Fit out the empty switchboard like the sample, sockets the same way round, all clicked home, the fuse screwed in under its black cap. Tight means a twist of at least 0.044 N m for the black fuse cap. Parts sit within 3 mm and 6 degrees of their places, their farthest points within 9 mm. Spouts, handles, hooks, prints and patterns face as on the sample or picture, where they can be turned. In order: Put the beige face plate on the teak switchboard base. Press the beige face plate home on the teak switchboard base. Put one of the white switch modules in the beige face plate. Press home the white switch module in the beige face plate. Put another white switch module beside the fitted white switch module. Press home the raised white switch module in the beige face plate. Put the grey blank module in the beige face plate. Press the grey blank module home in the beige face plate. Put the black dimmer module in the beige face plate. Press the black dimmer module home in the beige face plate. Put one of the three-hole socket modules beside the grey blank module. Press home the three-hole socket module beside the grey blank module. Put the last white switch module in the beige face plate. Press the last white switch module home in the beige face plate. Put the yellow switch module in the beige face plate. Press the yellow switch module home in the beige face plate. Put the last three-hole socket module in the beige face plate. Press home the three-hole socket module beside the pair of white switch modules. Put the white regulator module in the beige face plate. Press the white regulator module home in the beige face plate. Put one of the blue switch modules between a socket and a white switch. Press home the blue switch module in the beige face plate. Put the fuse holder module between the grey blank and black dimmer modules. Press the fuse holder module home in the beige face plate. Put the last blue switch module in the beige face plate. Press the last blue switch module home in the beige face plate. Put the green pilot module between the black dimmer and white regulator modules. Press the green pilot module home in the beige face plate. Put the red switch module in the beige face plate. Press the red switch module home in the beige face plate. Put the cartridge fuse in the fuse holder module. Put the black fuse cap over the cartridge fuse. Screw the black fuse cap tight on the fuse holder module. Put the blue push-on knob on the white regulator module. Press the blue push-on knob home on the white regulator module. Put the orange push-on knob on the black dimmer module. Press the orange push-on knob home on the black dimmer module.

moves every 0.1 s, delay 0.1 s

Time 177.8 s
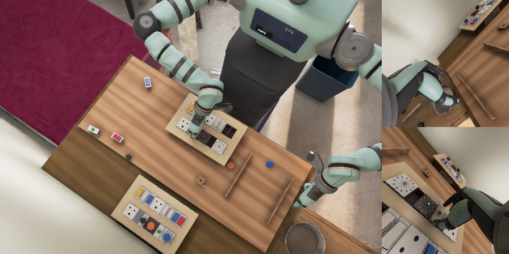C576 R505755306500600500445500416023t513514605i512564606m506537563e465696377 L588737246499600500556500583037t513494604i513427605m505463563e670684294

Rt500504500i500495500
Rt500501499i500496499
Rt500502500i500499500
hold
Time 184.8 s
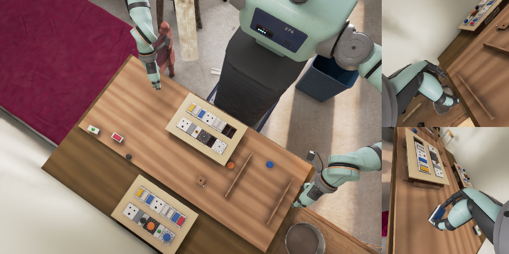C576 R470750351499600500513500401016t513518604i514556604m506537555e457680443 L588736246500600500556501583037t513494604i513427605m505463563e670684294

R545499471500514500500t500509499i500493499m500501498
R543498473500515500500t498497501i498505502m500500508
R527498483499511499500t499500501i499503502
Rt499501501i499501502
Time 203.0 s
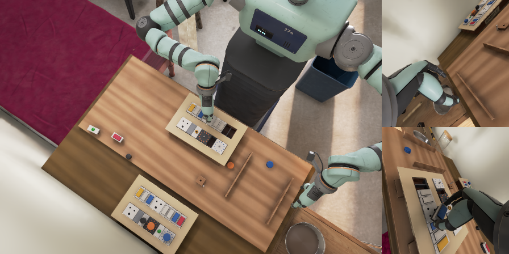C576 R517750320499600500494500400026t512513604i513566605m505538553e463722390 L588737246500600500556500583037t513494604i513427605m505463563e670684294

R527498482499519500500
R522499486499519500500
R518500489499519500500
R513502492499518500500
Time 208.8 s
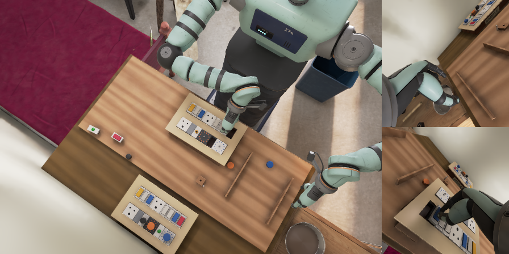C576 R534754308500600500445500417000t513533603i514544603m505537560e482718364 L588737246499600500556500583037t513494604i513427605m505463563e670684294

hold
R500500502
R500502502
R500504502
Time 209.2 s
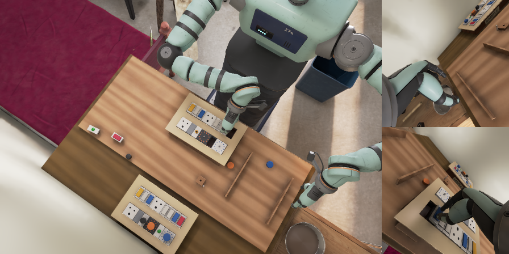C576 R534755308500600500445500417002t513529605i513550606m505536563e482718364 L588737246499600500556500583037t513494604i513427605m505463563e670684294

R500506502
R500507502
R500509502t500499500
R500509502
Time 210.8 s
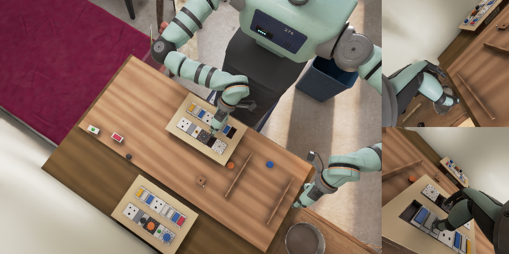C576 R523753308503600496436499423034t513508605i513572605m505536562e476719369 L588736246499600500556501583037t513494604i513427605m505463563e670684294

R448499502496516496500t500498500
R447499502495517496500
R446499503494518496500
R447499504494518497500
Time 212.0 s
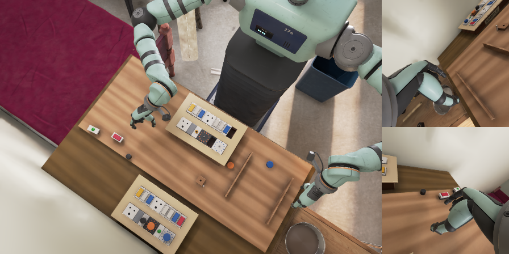C576 R453754310503594466400500492038t513504604i513574605m505536563e458719400 L588737246499600500556501583037t513494604i513427605m505463563e670684294

R449499503493518501500
R449499503493518502500
R449499502493518502500
R450500502493516502500
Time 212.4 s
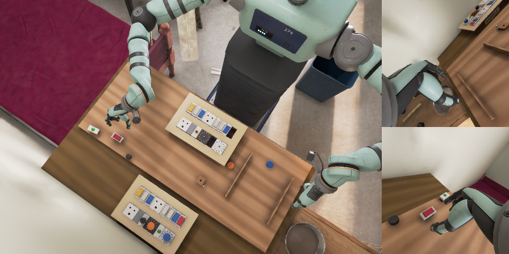C576 R429754311492590457402500519038t513504604i513574605m505536563e458719400 L588737246499600500556501583037t513494604i513427605m505463563e670684294

R452502502494515502500
R459506502495512502500
R468510501496509502500
R479513501498506502500
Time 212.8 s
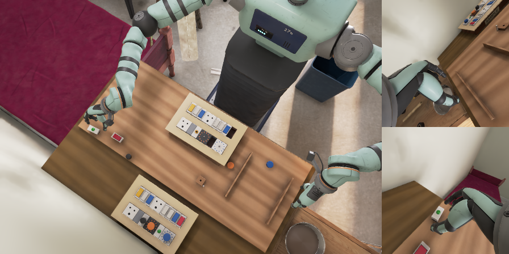C576 R409756311481586453408501539038t513504604i513574605m505536563e460719396 L588737246500600500556501583037t513494604i513427605m505463563e670684294

R487513501499504502500
R495510500499502501500e504500492
R500505500
R501501501
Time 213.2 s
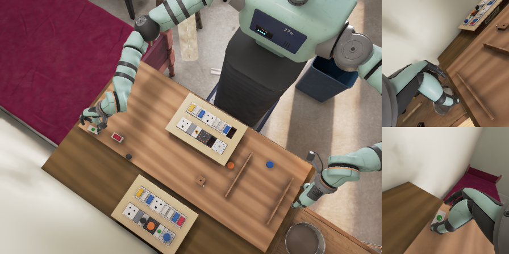C576 R403761311477585452410500543038t513504604i513574605m505536563e461719392 L588736246500600500556501583037t513494604i513427605m505463563e670684294

hold
R501499501
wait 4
R502498501
hold
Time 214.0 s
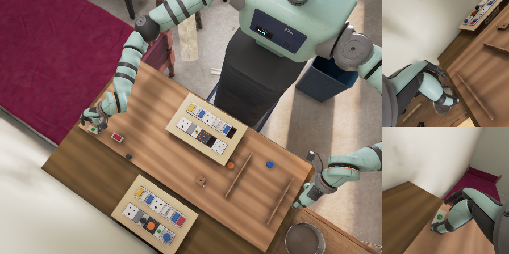C576 R403762311477585452410500543038t513504604i513574605m505536563e462719392 L588737246500600500556500583037t513494604i513427605m505463563e670684294

hold
hold
R500503501
R500508501
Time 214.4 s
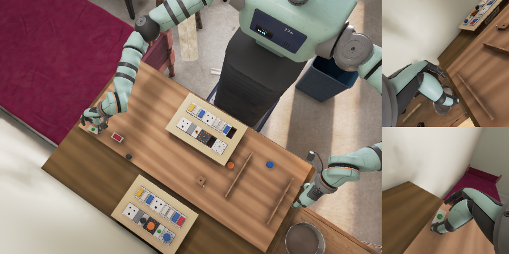C576 R404762311477585452410500543038t513504604i513574605m505536563e462720392 L588737246500600500556500583037t513494604i513427605m505463563e670684294

R501509501
R501508501t500503500i500496500
R501506501t500506500i500494500
R501504501i500494500
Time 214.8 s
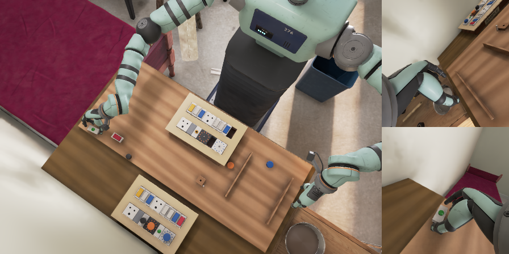C576 R404767311477585452410500543036t513506604i513572605m505536563e462721391 L588737246500600500556500583037t513494604i513427605m505463563e670684294

R500502502t500504500i500494500
R500500502t500504500i500495500
R501499501t500504500i500495500
Rt500501500i500499500
Rt500505500i500494500m500500498
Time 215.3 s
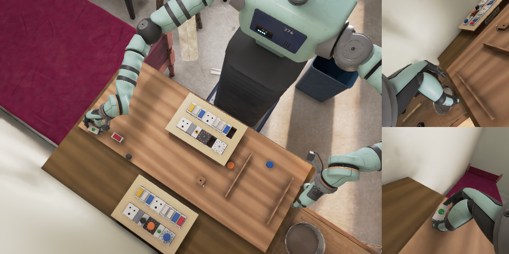C576 R404768311477585452410500543028t512511604i513565605m505536563e463722391 L588737246500600500556500583037t513494604i513427605m505463563e670684294

Rt501510499i501490499m500500497
Rt501512498i501488498
R500497501t501514498i501487498m500500497
R500492501
R501485502m500500497
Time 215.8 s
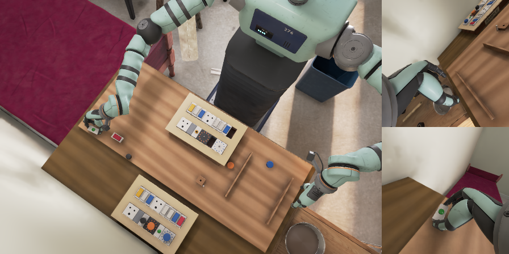C576 R404768311477585452410500543026t513512604i513564605m505537559e463722391 L588737246500600500556500583037t513494604i513427605m505463563e670684294

R506473501500499500500
R511463500500497500500
R520463499500493500500m500500497e491488512
R530470498500489500500e491491515
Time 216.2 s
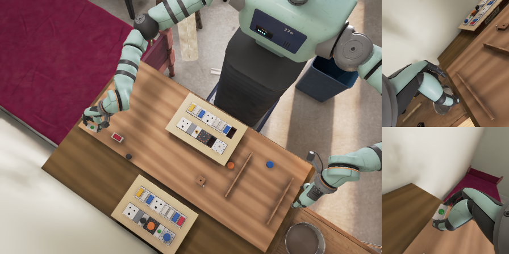C576 R407755310479585452408500540026t513512604i513564605m505537557e461719393 L588737246500600500556500583037t513494604i513427605m505463563e670684294

R541481497500485500500e494497516
R548491496500483500500m500501498e496501515
R551497495500481499500
R552500494500480499500
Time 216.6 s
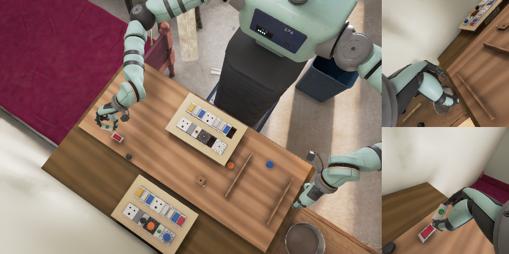C576 R426749308489585448402499519026t513512604i513564605m505537553e457717401 L588737246500600500556500583037t513494604i513427605m505463563e670684294

R552499494500480499500
R552499494500481499500
R553500495500481499500
R553500494500480499500e501502499
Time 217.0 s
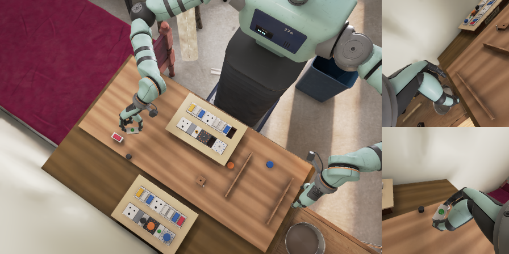C576 R449749305505585447401499490026t513512604i513564605m505538553e457719404 L588737246500600500556500583037t513494604i513427605m505463563e670684294

R553499494500480499500e501501496
R553499494500480499500e503503493
R552499494500480499500e504505490
R552499494500480500500e505505488
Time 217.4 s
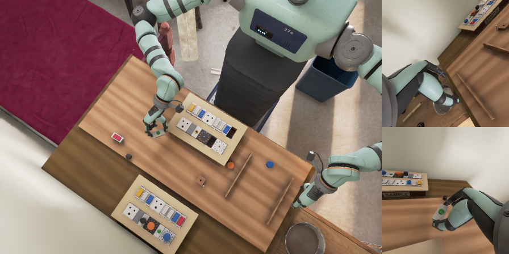C576 R472749302520585451408500461026t513512604i513564605m505538553e458720403 L588737246500600500556500583037t513494604i513427605m505463563e670684294

R552500494500480500500e506505486
R552499493500481499500e507504484
R552499494500481499500
R551498494500481499500
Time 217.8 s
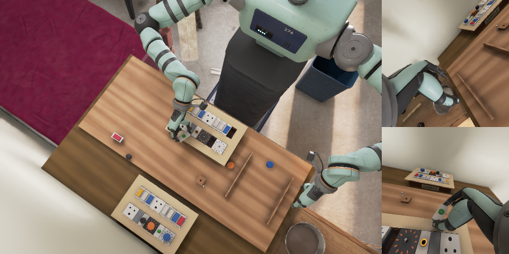C576 R496749299534585460423500436026t513512604i513564605m505538553e460722397 L588737246500600500556500583037t513494604i513427605m505463563e670684294

R546500495500483499500
R540502496499485500500
R530506497499489500500t500513498
R519509498500493499500
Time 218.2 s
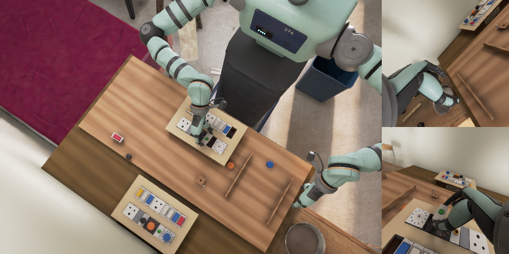C576 R515750297542585469441500419026t513512604i513564605m505538553e465725389 L588737246500600500556500583037t513494604i513427605m505463563e670684294

R509508500
R503504502500499500500
R500501502
hold
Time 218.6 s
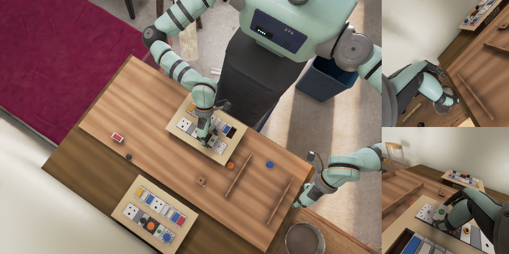C576 R519754296544585471445500417026t512512604i513564605m505538553e467727387 L588737246499600500556500583037t513494604i513427605m505463563e670684294

hold
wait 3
R498498502
hold
hold
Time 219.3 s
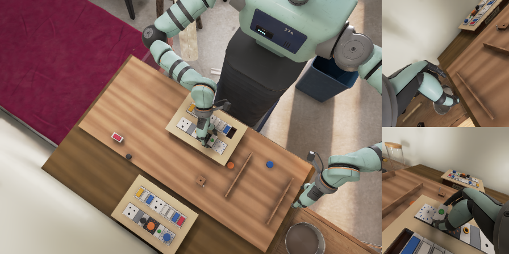C576 R519754296544585471445500417026t512512604i513564605m505538553e467727387 L588737246499600500556500583037t513494604i513427605m505463563e670684294

R500499501
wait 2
R500501502
R500504502500501500500
R500505501
R500505501
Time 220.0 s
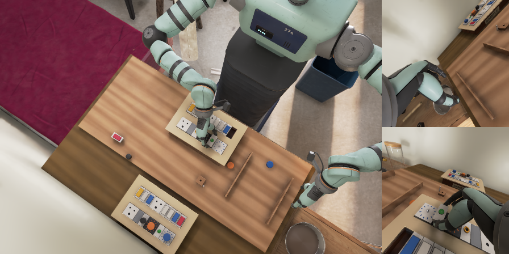C576 R519755296544585471444500417026t512512604i513564605m505538553e467728388 L588737246499600500556500583037t513494604i513427605m505463563e670684294

R500504502
R500502502
R500500501
R500499501
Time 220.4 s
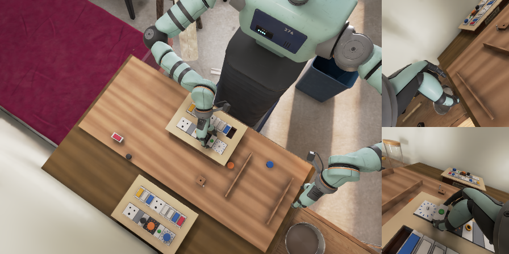C576 R519757297544585471444500417026t512512604i513564605m505538553e468730388 L588737246499600500556500583037t513494604i513427605m505463563e670684294

hold
hold
R500502501
R500505502t500510499i501490498
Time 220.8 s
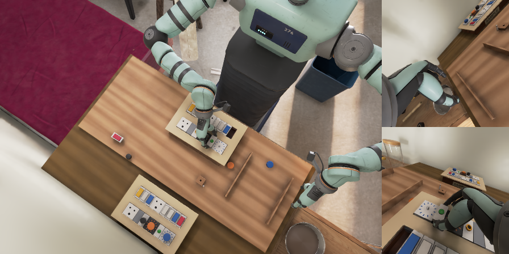C576 R519758296544585471444500417026t512512604i513564605m505538553e468730388 L588737246499600500556500583037t513494604i513427605m505463563e670684294

R500503502500499500500t500503500i500497500
Rt500499500i500501500
Rt500498500i500501500
Rt499498500i500502500
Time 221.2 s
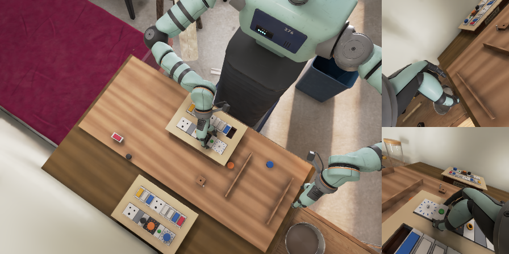C576 R519759297544585471445500417027t513511604i513565605m505538553e468730389 L588737246499600500556501583037t513494604i513427605m505463563e670684294

Rt499497500i500502500
Rt499494500i500507500m500500501
R500499501t500492500i500509500m500499505
R501498501501500501500t500492500i500508500m500500505
R502492501504500506500t500494500i500505500m500500505
